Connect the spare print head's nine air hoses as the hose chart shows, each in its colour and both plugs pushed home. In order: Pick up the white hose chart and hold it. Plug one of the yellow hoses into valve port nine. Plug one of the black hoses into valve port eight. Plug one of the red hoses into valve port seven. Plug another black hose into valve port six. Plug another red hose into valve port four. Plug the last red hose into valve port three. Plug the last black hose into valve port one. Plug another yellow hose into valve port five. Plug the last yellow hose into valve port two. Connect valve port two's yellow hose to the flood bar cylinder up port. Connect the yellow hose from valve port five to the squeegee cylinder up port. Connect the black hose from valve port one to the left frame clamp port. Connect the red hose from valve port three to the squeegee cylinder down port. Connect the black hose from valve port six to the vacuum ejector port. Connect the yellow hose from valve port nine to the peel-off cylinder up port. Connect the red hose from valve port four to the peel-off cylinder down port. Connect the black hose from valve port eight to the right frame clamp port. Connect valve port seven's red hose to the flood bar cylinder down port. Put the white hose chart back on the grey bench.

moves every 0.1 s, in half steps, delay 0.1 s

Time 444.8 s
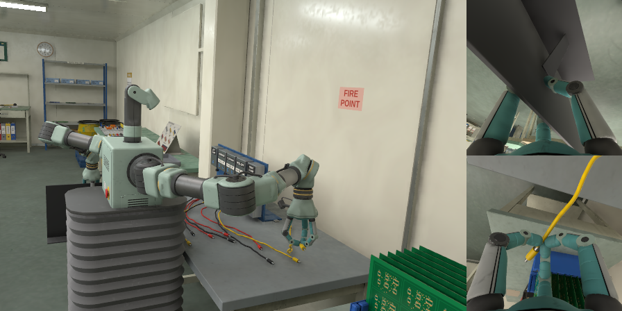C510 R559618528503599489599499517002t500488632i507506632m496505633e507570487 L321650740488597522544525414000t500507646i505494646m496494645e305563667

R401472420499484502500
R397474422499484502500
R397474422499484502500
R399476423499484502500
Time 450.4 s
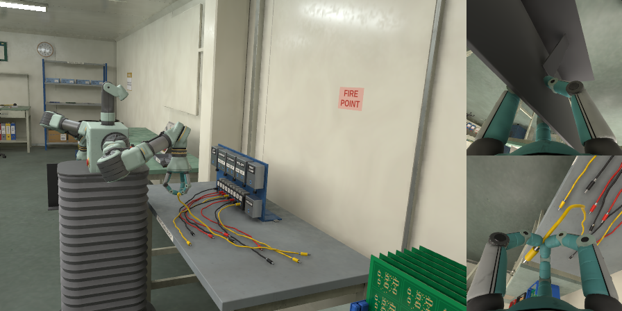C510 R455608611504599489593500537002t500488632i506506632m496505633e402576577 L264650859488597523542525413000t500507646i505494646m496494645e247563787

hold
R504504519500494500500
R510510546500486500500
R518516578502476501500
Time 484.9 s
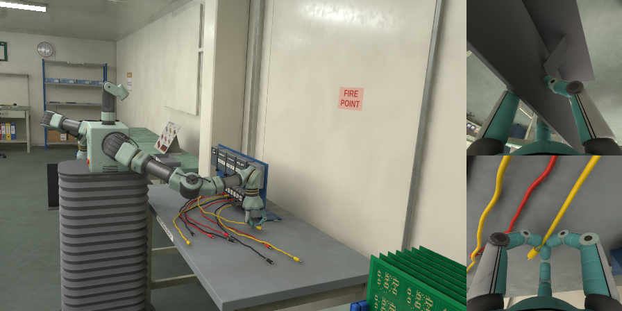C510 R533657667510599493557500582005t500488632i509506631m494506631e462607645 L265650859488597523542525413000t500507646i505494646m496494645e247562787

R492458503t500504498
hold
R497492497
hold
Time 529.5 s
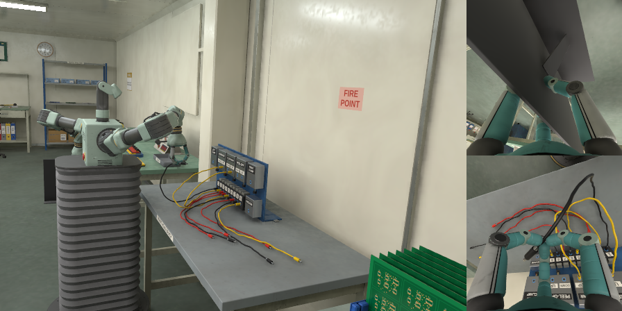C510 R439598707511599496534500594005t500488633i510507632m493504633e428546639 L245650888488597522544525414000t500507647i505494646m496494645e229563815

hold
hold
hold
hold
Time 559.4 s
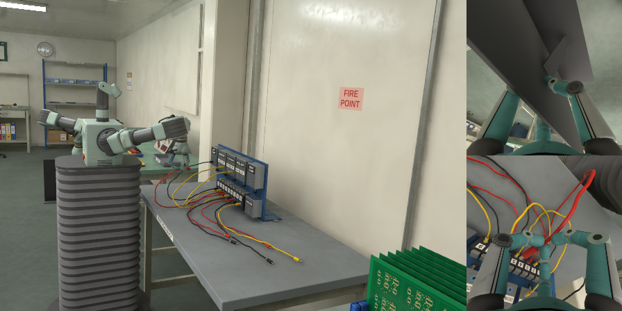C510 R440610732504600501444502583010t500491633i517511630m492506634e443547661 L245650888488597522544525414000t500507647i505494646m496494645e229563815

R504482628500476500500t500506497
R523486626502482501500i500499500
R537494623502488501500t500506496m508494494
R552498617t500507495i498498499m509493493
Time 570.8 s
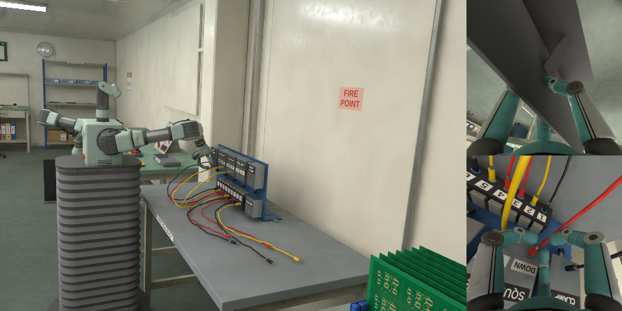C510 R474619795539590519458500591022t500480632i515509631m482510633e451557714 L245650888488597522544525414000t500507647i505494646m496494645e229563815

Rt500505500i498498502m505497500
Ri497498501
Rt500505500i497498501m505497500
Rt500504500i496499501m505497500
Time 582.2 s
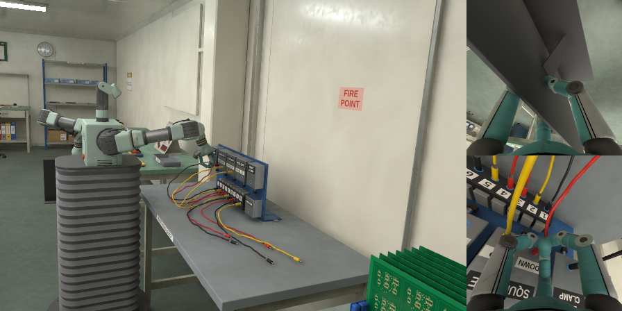C510 R476618795539590518458500591000t500498633i507507635m508496618e450557714 L245650888488597522544525414000t500507647i505494646m496494645e229563815

R519494507t500519482i472480469m502498500
R520492505i471480468
R518492504
Rm501498499
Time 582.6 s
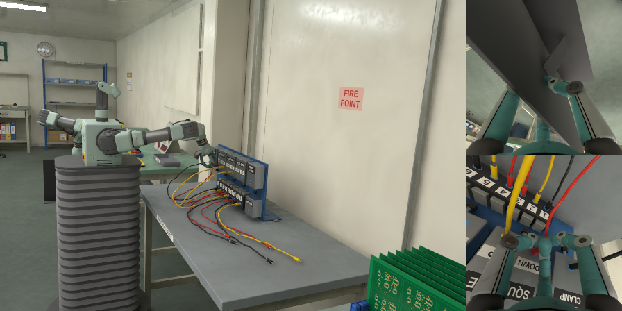C510 R476618795539590518458500591000t500499634i506507636m509496619e450557715 L244650888488597522544525414000t500507647i505494646m496494645e229563815

hold
hold
R519494502
hold
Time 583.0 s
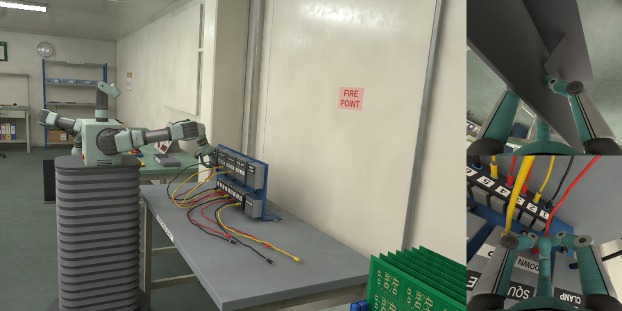C510 R477618795539590519457500590000t500499634i506507636m510495618e450558715 L244650887488597522544525414000t500507647i505494646m496494645e229563815

R521494499
R522496495
R521498497
R519500502
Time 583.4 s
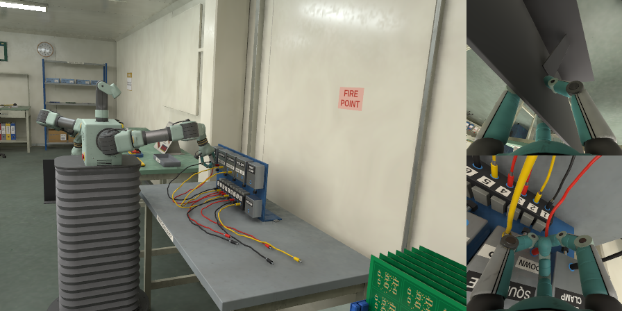C510 R477618795539590519457500590000t500499634i506508636m510495618e451558714 L244650888488597522544525414000t500507647i505494646m496494645e229563815

R517498506
R516496508
R515492509
R515490509
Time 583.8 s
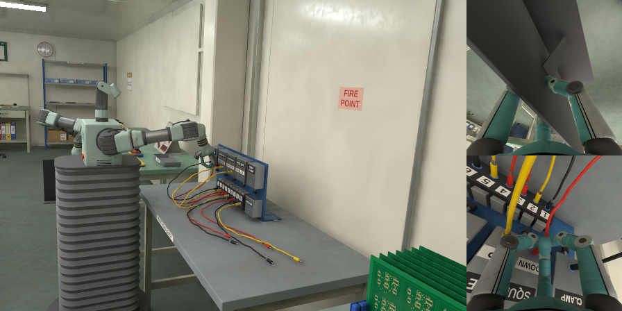C510 R477618795539590519457500590000t500499634i506508636m510495618e451558714 L244650887488597522544525414000t500507647i505494646m496494645e229563815

R517488506
R518486504m500499500
R520486500
R521488499
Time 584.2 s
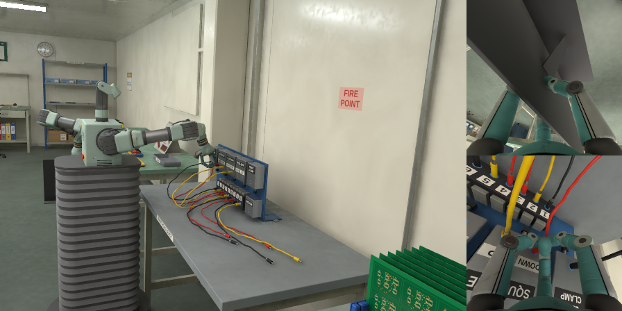C510 R477617796539590519457500590000t500499634i506508636m510495618e450558715 L244650887488597522544525414000t500507647i505494646m496494645e229563815

R521492497
R521494497
R521496499
R519498502
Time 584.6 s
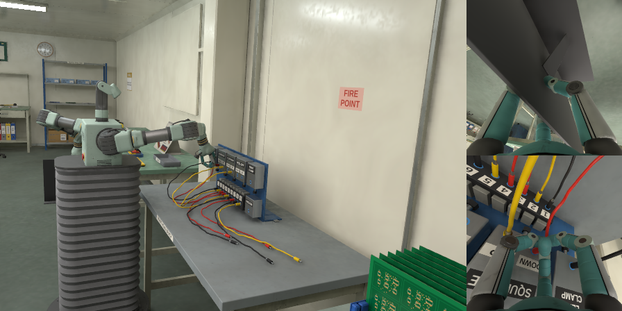C510 R477617795539590519457500590000t500499634i506508637m510495618e451558714 L244650888488597522544525414000t500507647i505494646m496494645e229563815

R518496504
R518496504
hold
hold
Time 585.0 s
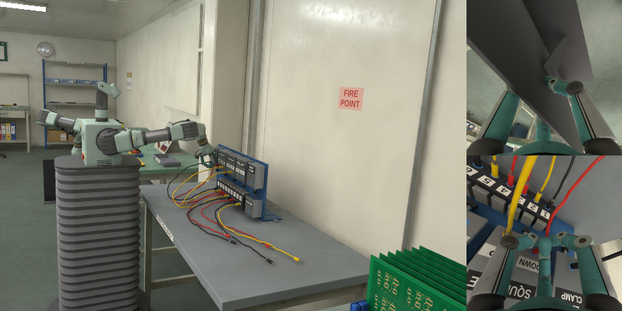C510 R477618795539590519457500590000t500499634i506508637m510495618e451558714 L244650887488597522544525414000t500507647i505494646m496494645e229563815

hold
R519496502
R522500499
R524504496
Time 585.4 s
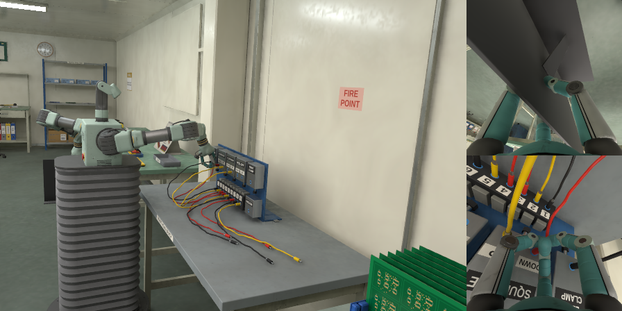C510 R477618795539590519457500590000t500499634i506508637m510495618e451558714 L244650887488597522544525414000t500507647i505494646m496494645e229563815

R522506499
R519504507
R516498514
R513494515
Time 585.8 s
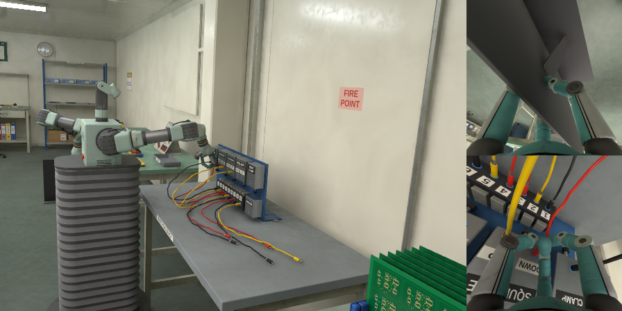C510 R477619795539590519457500590000t500499634i506508637m510495618e451559714 L244650887488597522544525414000t500507647i505494646m496494645e229563815

R514488513
R515484509
R520480505
R522480499
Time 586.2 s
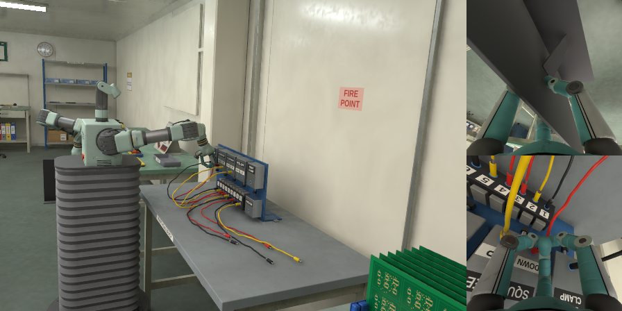C510 R477618796539590518457500590000t500499634i506508637m510495618e450558715 L244650887488597522544525414000t500507647i505494646m496494645e229563815

R525482494
R527488490
R527494490
R526500492
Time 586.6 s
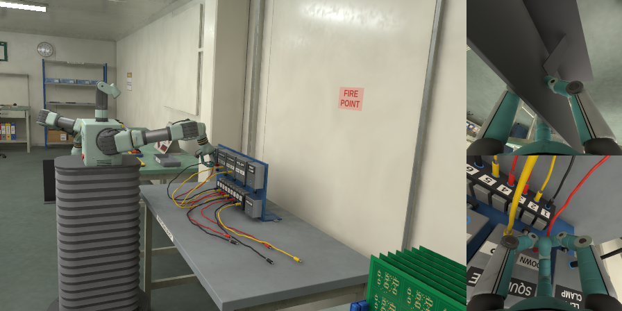C510 R477617795539590519457500590000t500499634i506509637m510495618e451557714 L244650888488597522544525414000t500507647i505494646m496494645e228563815

R522502499
R519500507
R517496510
hold
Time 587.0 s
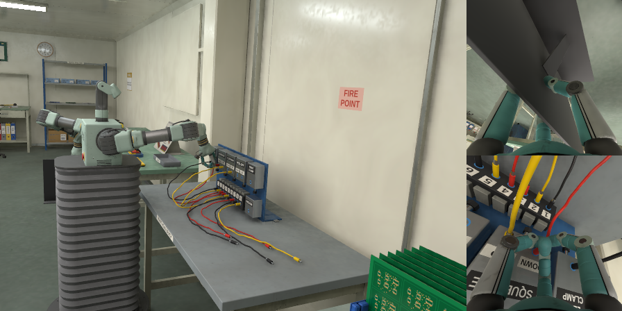C510 R478618795539590519457500590000t500499634i506509637m510495618e451558714 L244650887488597522544525414000t500507647i505494646m496494645e228563815

hold
hold
R510498502t500518482i472480468
R503500499t500510488i479484477m494503505
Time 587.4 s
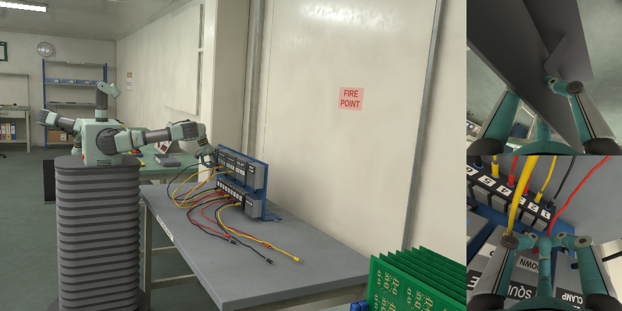C510 R477618795539590519457500590000t500499634i506509637m510495618e451558714 L244650887488597522544525414000t500507647i505494646m496494645e229563815

R501500498t500494497i496494490m482510511
Rt500483499i509502495m474514514
R507496499t500481501i512503497m475514514
Rt500483501i512504499
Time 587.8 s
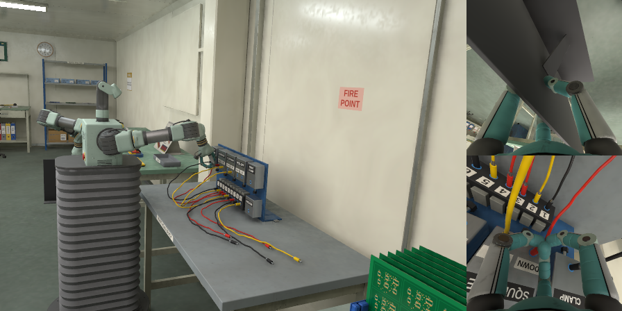C510 R477618796540590519458500591002t500488633i511508633m499501623e451558714 L245650888488597522544525414000t500507647i505494646m496494645e229563815

Rt500495500i507502500m481509511
Ri502501500m479510512
Rt500503499i499500500m476510512
Rm474511512
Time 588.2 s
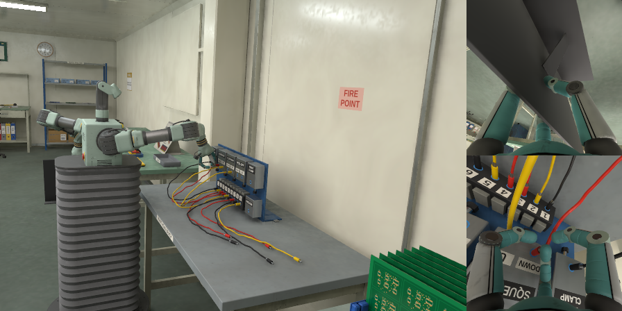C510 R476618795540590519458500591017t500479633i519510632m495505625e451558714 L245650887488597522544525414000t500507647i505494646m496494645e229563815

R504486500m472511513
R499468497m470512513
R486450491499502502500t500495500i504502500m464515511
R471434487497502505500m463515509
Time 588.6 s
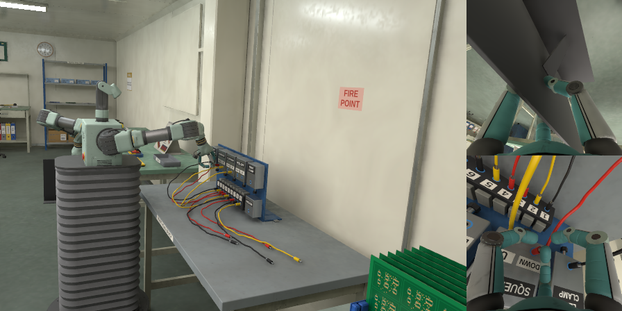C510 R475616794540590519458500591023t500480632i518510632m485510631e451557713 L245650888488597522544525414000t500507647i505494646m496494645e229563815

R447430471494500513500m494503500
R429420454492502518500m513495496
R434422428491506520500m518493496
R458438401492514518500m512495497
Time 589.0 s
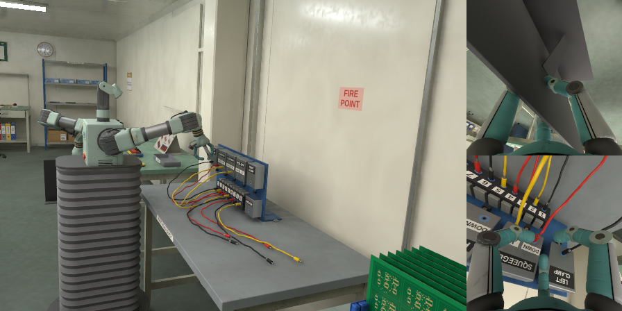C510 R465602788532594514459500591038t500475632i522512632m472515634e448543709 L245650888488597522544525414000t500507647i505494646m496494645e229563815

R491460381493520515500
R518480372497524512500
R533492368498526510500
R537498367497528507500
